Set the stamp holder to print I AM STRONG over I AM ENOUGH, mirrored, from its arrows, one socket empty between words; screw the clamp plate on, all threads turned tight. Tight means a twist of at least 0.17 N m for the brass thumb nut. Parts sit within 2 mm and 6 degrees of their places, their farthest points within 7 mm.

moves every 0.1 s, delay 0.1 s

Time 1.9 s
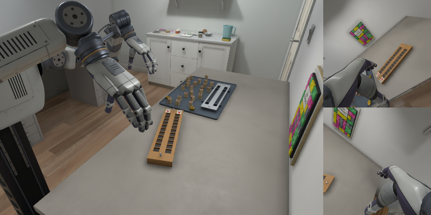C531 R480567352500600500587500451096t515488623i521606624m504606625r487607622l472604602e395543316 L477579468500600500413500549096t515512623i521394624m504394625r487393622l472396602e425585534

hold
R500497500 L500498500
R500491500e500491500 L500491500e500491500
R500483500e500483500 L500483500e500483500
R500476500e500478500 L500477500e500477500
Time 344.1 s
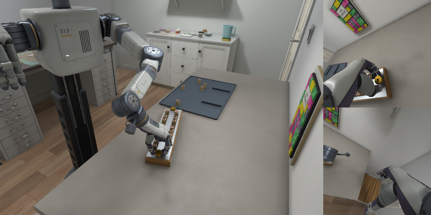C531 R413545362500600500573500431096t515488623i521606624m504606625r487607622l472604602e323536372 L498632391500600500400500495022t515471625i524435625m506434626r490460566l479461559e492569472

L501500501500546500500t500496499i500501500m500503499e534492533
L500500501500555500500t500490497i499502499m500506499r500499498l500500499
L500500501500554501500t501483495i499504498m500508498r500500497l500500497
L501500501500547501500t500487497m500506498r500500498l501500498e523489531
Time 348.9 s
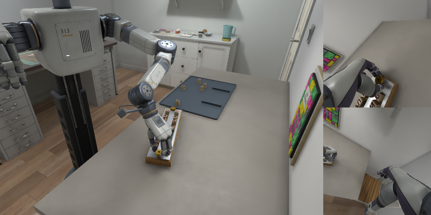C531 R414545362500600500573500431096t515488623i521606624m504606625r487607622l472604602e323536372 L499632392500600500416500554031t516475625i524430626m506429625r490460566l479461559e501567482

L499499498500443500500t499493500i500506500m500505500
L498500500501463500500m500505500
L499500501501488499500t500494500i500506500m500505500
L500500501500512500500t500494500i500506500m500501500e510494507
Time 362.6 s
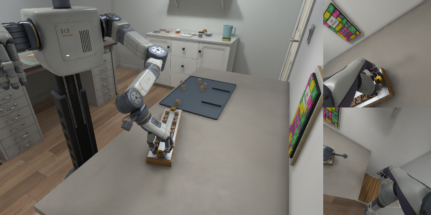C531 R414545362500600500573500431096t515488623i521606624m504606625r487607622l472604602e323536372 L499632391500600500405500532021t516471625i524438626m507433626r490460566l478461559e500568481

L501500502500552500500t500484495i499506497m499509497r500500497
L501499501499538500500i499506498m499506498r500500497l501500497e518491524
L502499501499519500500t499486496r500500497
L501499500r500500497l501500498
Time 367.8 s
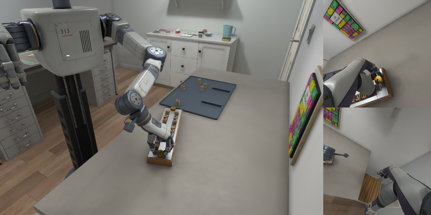C531 R414545362500600500573500431096t515488623i521606624m504606625r487607622l472604602e323536372 L500632391500600500403500522020t516470625i524437626m506433625r490460566l479461559e496569477

L500500501500555500500t500491497i499504498m500506499r500500498l500500499e533490538
L500500501500552500500t500485495i499506497m500508498r500500497l500500497
L501499501500538500500t500485495l501500497
L501499500499519500500r500500497
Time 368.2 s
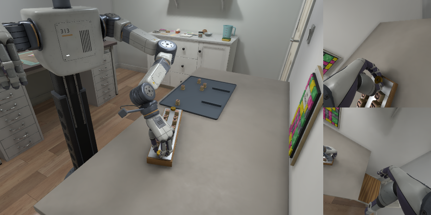C531 R414545362500600500573500431096t515488623i521606624m504606625r487607622l472604602e323536372 L499632392500600501440500580017t517468624i524438625m506435625r491460563l479461557e507566490

Lm500507498r500500497l501499498
Lt499489497i499505499l500500498
Lt499491497i499504499m500505498r500500497l500500498
Ll500500498
Lr499500497l500499498
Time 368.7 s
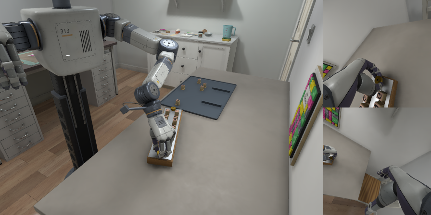C531 R414545362500600500573500431096t515488623i521606624m504606625r487607622l472604602e323536372 L500632392500600500444500583018t516469624i524438625m507435625r490460559l479460553e508566491

Lr499499498l500499498
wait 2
L500500500500501500500t499495499i500502500m500503500
L500500500500500500500t500499500i500501500m500501500
L500500500500491500500t500502500i500498500m500498500
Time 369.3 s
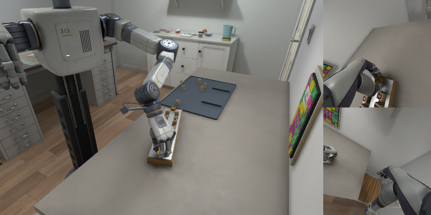C531 R414545362500600500573500431096t515488623i521606624m504606625r487607622l472604602e323536372 L500632392500600500444500583019t516470624i524438625m507435625r490459557l479459552e508566491

L500500499500479501500t500504500i500495500m500496500e492502487
L500500499501462501500t500506500i500493500m500494500r500500502l500500502
L500500499501448500500t500502500i500497500m500499500r500501504l501502502
L499501499500442499500t499501500i500499500l500501505e464509458
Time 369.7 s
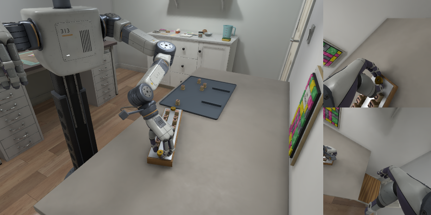C531 R414545362500600500573500431096t515488623i521606624m504606625r487607622l472604602e323536372 L500632391499600500411499545029t516475624i524432625m507430625r490460559l479460553e501569482

L499500499500444499500t499494500i499505500m500505500r500500507l500501506
L499499500501464499500m500505500
Lt500495500i500505500m500505500
L500501501500512500500t500496500i500505500m500501499
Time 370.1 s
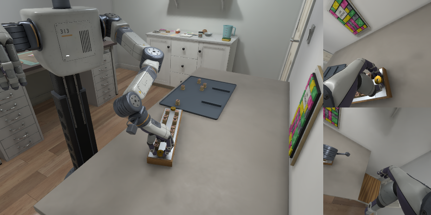C531 R413545361500600500573500431096t515488623i521606624m504606625r487607622l472604602e323536372 L500632391500600500400500493021t515470625i524436625m507433626r490460566l478461559e490570471

L500501501500531500500t500498500i500501500m499503499
L500501501500546500500t500493498i499503499m499505498r500500498l501500499e533493533
L500501501500554500500t500487496i499505498m500508498r500500497l501500497
L500500501500553500500t500486495i499506498r500500497e531488538
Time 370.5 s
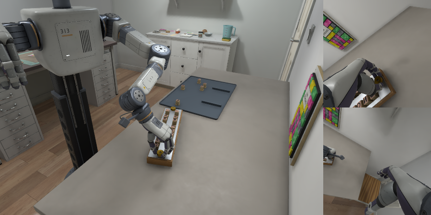C531 R414545362500600500573500431096t515488623i521606624m504606625r487607622l472604602e323536372 L499632391500600500414500551018t516469625i523438625m506435625r490460565l479461558e502568483

L501500501500547500500t500490497i499504499m500505499
L501500500500529500500t500497499i500501500m499501499r500500501l500500501
L502500500499510501500t500502500i500498500m499499500r500500502
L501500500499493501500t499504500i500497500m500496500l500500502
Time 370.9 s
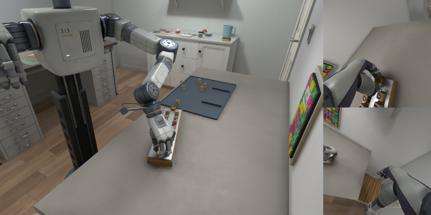C531 R414545362500600500573500431096t515488623i521606624m504606625r487607622l472604602e323536372 L500632392500600500444500583020t516470624i524437625m506434625r490460564l479461558e508565491

L500500500500479500500t499505500i500494500m500494500
L499500499500462500500t499506500i500493500r500500501e483506475
L500500498500448500500t499502500i500497500m500501500l500500501
L500500498500442500500
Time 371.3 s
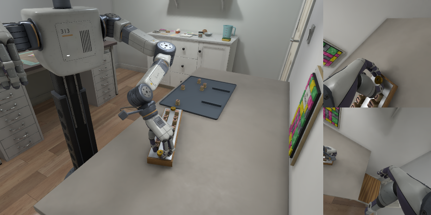C531 R414545362500600500573500431096t515488623i521606624m504606625r487607622l472604602e323537372 L500632391499600499411500546031t515476624i524430625m506429625r490460566l478461559e501568482

L499500499501443500500t500494500i500505500m501505500e459506458
L499499500501463499500i500505500m501505500
L499499500501486499500t500495500i500505500m500503500
L500500501500512500500t500496500i500505500m500501499
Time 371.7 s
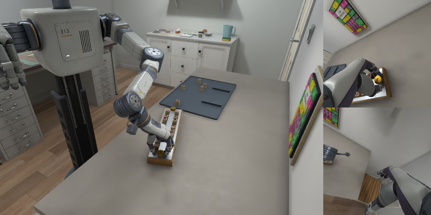C531 R414545361500600500573500431096t515488623i521606624m504606625r487607622l472604602e323537372 L500632391500600500400500493022t515471624i524436625m507432626r490460566l478461559e490570471

L500500501500531500500t500501500i500505500
L501500501500546500500t500498500i500501500m500503499e533493533
L500500501500554500500t500492498i499503499m500506499r500500499l501500499
L500500501500553500500t500486496i499505498m499508498r500500497l501500497
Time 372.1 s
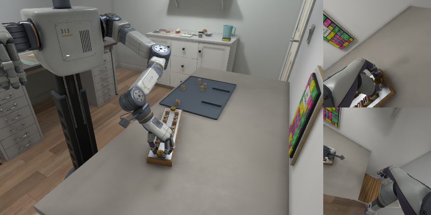C531 R414545362500600500573500431096t515488623i521606624m504606625r487607622l472604602e323536372 L500632391500600500414500551019t516470625i524438626m507434625r490460566l479461559e502568483

L501500501500547500500t500488496i499504498m500505498r500500498l501500498e523490530
L501499501499529500500t500497499i500501499m500501499r500500501l500500501
L502499500t500503500i500498500m500498500
L500500499500493501500t499505501i500497501m500496500
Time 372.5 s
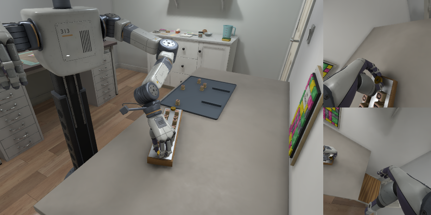C531 R414545362500600500573500431096t515488623i521606624m504606625r487607622l472604602e323537372 L500632392500600500444500583020t517470624i524437625m506434625r490460565l479461559e508565491

L500500500500479501500t499506500i500495500m500494500l500500501
L499500500500463500500t499506500i500493500m500496500e483507477
L500500499500449500500t499502500i500497500m500501500
L500500498500441500500t499499500e463509457
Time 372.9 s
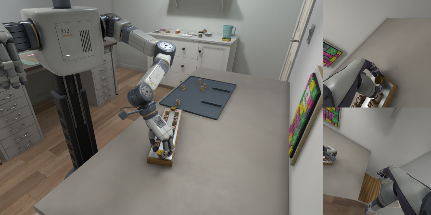C531 R414545362500600500573500431096t515488623i521606624m504606625r487607622l472604602e323536372 L500632392499600500411499546032t515477625i524430626m506429625r490460566l479461560e501568482

L499500499501443499500t500493500i500506500m500505500
L499499500501463499500t500493500i500506500m500505500
L499500501501487499500t500494500i500506500m500502500
L500501501500512500500t500495500i500506500m500499500
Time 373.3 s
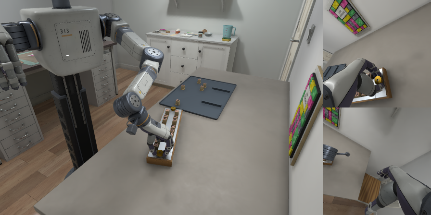C531 R413545361500600500573500431096t515488623i521606624m504606625r487607622l472604602e323536372 L499632391500600500400500493021t515470625i524436626m506433626r490460566l479461560e490571471

L501500501500531500500t500500499i500506500m500499500e525495522
L501500501500545500500t500496499i500503499m500503499
L501501501500554500500t500489497i499504498m500506498r500499498l500500498e536490540
L501500501500554500500t500483495i499505497m500508497r500500497l501500497
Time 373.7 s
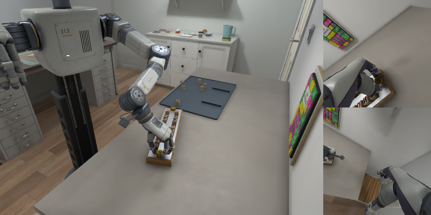C531 R414545362500600500573500431096t515488623i521606624m504606625r487607622l472604602e323536372 L499632391500600500414500550018t516470625i524439626m506435625r490460565l478461559e502568483

L502499501500547500500i499506498r500500497
L501499501499529500500i499507498r500500497l501499497
L501499500499511500500r500500497
Lm499507498r500500497l500500498
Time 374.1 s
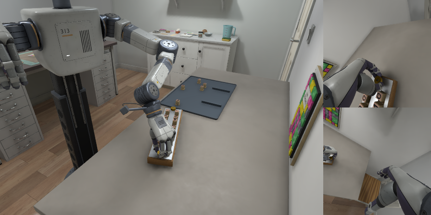C531 R414545362500600500573500431096t515488623i521606624m504606625r487607622l472604602e323536372 L500632392500600500444500583017t516468624i524439625m507434625r490460561l479460555e508566491

Lr500500497l500500498
Lt500489497i499505498m500505498
Lt500496499i500502499m500502499r500500501l500499500
L501500500t500501500i500499500m501499500l500500501
L501500500500491500500t500503500i500497500m500497500
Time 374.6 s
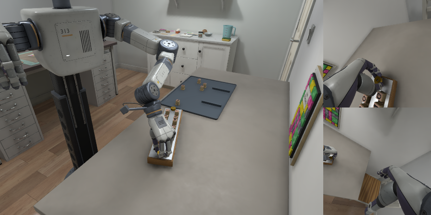C531 R414545362500600500573500431096t515488623i521606624m504606625r487607622l472604602e323536372 L500632392500600500444500583018t516469625i524439625m506434625r490460559l479460554e508566491

L501500500500479500500t500504500i500495500m500495500e493501488
L500500499500462500500t499506500i500491500m500494500r500500502l500500502
L499500499500449500500t499503500i500495500m500499500r500499503
L498500499500442500500i499499500m500503500r500499503e464509459
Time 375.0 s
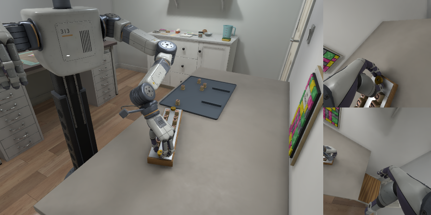C531 R414545362500600500573500431096t515488623i521606624m504606625r487607622l472604602e323537372 L500632392500600499416500555030t515475625i524431625m507428625r490460561l478460555e501569483

L499501499501443500500t500493500i499505500m500505500r500500504l501501504
L499500499501463500500t500494500m500505500
L498501501501487500500t500494500i500505500m500505500
L500501501500512500500t500495500i500505500m500501500
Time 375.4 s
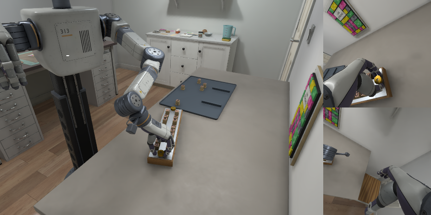C531 R413545361500600500573500431096t515488623i521606624m504606625r487607622l472604602e323536372 L500632391500600500400500493022t515470625i523435625m507432626r491460566l479461559e490571471

L500501501500531500500t499500500i500505500e524495522
L500500501500546500500t500496499i500501500m499503499
L500500501500554500500t500490497i499502499m499506498r500500498l500499498
L501500501500554500500t501485495i499505498m499508498r500500497l500500497e531490538
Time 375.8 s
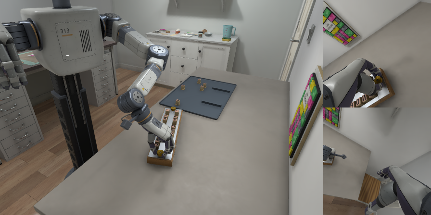C531 R414545362500600500573500431096t515488623i521606624m504606625r487607622l472604602e323536372 L500632391500600500409500541019t516469625i524437626m506433625r491460566l479461560e501569483

L502500501500547500500t500489496i499504498m500505498r500500498l501500498
L502499501499530500500t499497500i500501500m500501500r500500501l500500501
L501499500499511500500t499503500i500499500m500498500r500500502l500500502
L500499499500493500500t499504500i500497500m500496500r500500502
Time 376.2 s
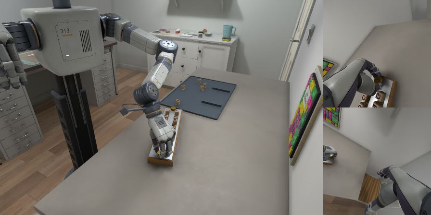C531 R414545362500600500573500431096t515488623i521606624m504606625r487607622l472604602e323536372 L500632392500600500444500583019t517469625i523437625m506434625r491460564l479461558e508566491

L500500499500479500500t499506500i500495500m500494500
L500500499500462500500t499507500i500493500e484505477
L500501500500449500500t499503500i500497500m500502500
L499500499500442500500
